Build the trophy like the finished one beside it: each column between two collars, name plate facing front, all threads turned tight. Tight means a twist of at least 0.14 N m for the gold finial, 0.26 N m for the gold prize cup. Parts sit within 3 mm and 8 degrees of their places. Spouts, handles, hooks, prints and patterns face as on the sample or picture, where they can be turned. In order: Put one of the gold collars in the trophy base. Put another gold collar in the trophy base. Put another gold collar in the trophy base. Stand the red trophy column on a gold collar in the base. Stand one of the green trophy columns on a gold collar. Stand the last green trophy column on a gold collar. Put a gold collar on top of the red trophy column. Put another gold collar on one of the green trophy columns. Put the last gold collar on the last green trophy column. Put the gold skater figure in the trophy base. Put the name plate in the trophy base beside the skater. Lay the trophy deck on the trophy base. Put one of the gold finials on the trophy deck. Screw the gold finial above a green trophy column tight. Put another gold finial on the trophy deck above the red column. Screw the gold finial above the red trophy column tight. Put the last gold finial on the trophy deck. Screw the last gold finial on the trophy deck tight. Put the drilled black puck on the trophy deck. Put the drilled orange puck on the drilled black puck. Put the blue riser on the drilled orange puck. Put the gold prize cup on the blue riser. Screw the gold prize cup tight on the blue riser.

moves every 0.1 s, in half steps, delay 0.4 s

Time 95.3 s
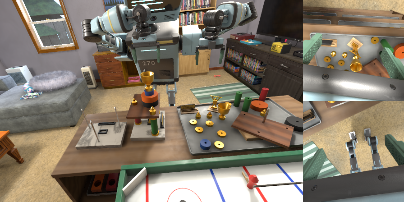C532 R489557437500600500401501514110e417515463 L571569445500600500599500486110e633516491

hold
R500496500e501504496 L500496500
R500484500e502510490 L500484500e496472510
R500468502e504504489 L500468500e491448515
R500454502498500500500e506494491 L500454502498500500500e491438517
R500444502e509482495 L500444502e491432519
R500450502e510478500 L500450502e491436515
R500456500500500502500e508474501 L500456500500500500500e492442511
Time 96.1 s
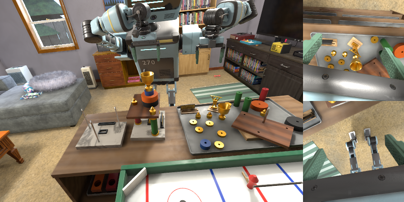C532 R489555437501600499401501514110e417516462 L571566445499600500599501486110e633514492

R500458500e508472503 L500458500e494444511
R502462500e505472505 L500462500e494446511
R500464502e505472507 L500464500498500500500e494448509
R500464502498500500500e505472509 L500464502e494446509
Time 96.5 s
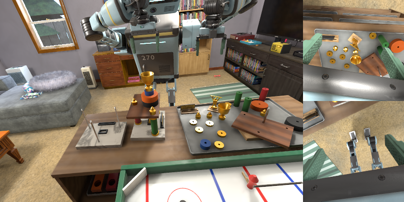C532 R488543437501600498401501514110e419513461 L571555446500600499599500486110e631500496

R500458500e506468511 L500458500e492440511
R500460500e508470512 L500460500e490440510
R500464500e510474512 L500462500e490442510
R500468500502500500500e512480514 L500466500502500500500e488442508
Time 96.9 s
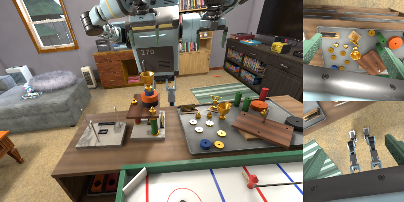C532 R488535437500600498401500514110e420507462 L571547446500600498599500486110e629489498

R500478498e513484516 L500476498e485444504
R499494496504500499500e512500512 L498492498504500501500e486456498
R499508496e508514503 L498504498
L500506498
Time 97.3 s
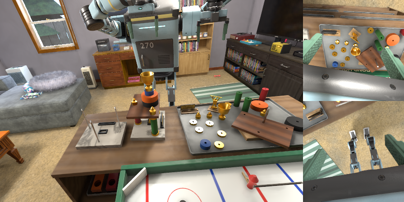C532 R489526437500600497401501514110e422500465 L571538446500600498599500486110e627476500

hold
hold
hold
R481500507498490502500e477492506
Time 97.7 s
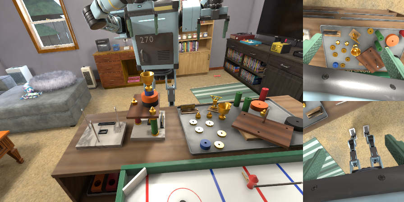C532 R488525437501600500401501514110e424499468 L571537446499600500599501486110e624467500

R459502513496480501500e449482516
R441502523492474501500e427476526
R432502529492468501500e415472536
R426504532492466499500e409470545
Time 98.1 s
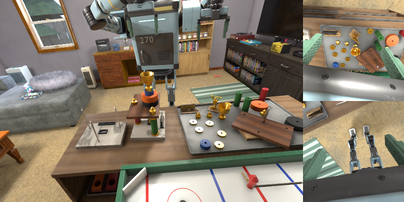C532 R488525437501600499401501514110e424500467 L571537446499600500599501486110e624467500

R426504530492464499500e410476552 L500500500
R426504530492464499500e416492551
R426506530492464499500
R426508530492466499500
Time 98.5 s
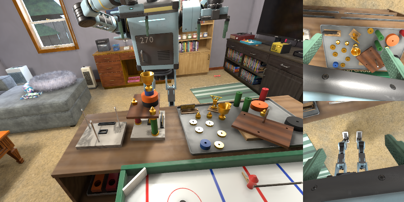C532 R475526442500600494400500492110e410496472 L571537446499600500599501486110e624467500

R426504530492466497500
R428504532492464497500
R428506532492464497500
R428506532492464497500
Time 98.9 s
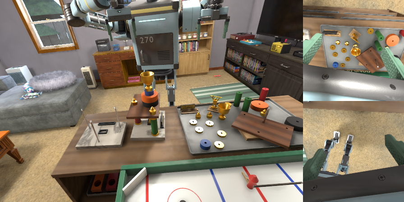C532 R459528449504599488406500466110e391494483 L571537445499600500599501486110e624467500

R428506530495464495500
R428504530495466495500e446524580
R432504531495466495500e454520581
R443504527495472495500
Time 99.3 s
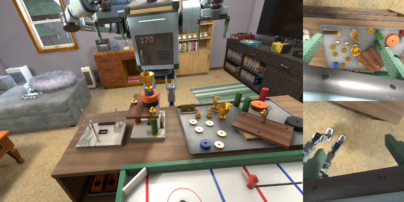C532 R444529455511598483418499443110e376501496 L571537446499600500599501486110e624467500

R458502519496478497500
R478504508
R494500501500496500500
R500500500
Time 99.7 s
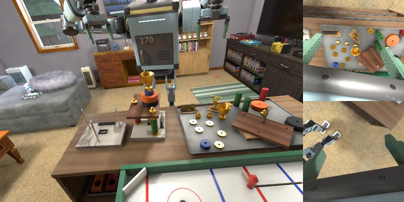C532 R429530462518597483435499424110e364507513 L571536446499600499599501486110e625467500

hold
hold
hold
L505500497
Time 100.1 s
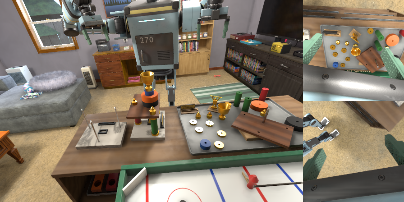C532 R424530463521596483441498419110e361509520 L571537445499600500599501486110e624467500

L511498496
L517498495498502502500e510506512
L521498493495504503500e513506518
L528498493495504503500e517510521
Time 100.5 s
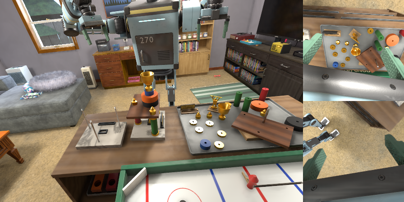C532 R424530464520596483441498419110e361509520 L571536445499600499599501486110e624467500

L532498489495504505500e519514521
L537502488493504505500e520516524
L539502488493506505500e522520524
L542504491493508505500e524524526
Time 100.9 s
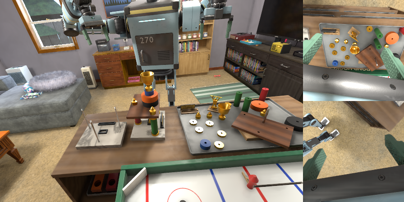C532 R424530464520596483441498419110e361509520 L575536444498600497599502484110e626468502

L544508491493508507500e526528529
L546510490491510507500e528532529
L546514490491512507500e526536527
L546518490491514507500e526540527
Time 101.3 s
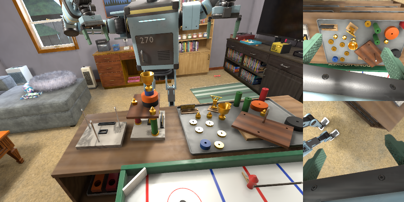C532 R424530464520596483441498419110e361509520 L583536442494600493598505480110e631472507

L542524489491516507500e525546522
L539526488490518509500e525550520
L534536490490522509500e524554516
L526540488489524506500e520556512
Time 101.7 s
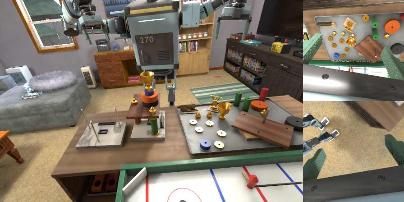C532 R424531464520596483441498419110e361509520 L593539440487598488596509472110e637479513

L519544485489526506500e518560503
L511548484489530506500e515562496
L503548480487532504500e512562492
L493552479487536502500e507560483
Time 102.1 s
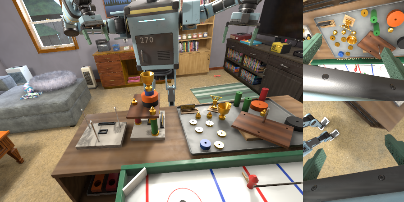C532 R424530464520596483441498419110e361509520 L601546437479596483589512457110e642490518

L482554475487538502500e502558474
L474550471487542502500e499554467
L467550470486544500500e494552462
L459546469484546497500e493546458
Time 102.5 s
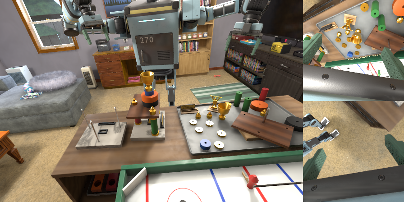C532 R424531464520596483441498419110e361509520 L603556434471594480577510437110e645503517

L453544468483548495500e488540453
L449534465481550491500e483528446
L448538469484552489500e479524444
L447528465482552489500e477514443
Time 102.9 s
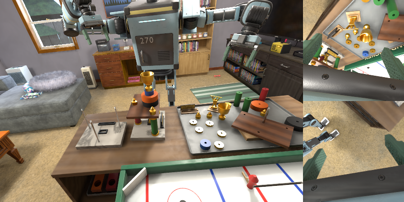C532 R424530464520596483441498419110e361509520 L597567427464592481553503415110e645515511

L449526467482552485500e475506443
L451520467481552483500e473500443
L457510466481552483500e473492447
L461508467481550479500e470486448
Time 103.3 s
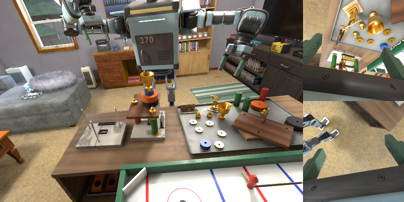C532 R424530464520596483441498419110e361509520 L586575420464592483517489402110e642522499

L467504468482548477500e470478452
L473502467482548477500e469472454
L479498468484546475500e471470458
L485494467484542475500e472468463
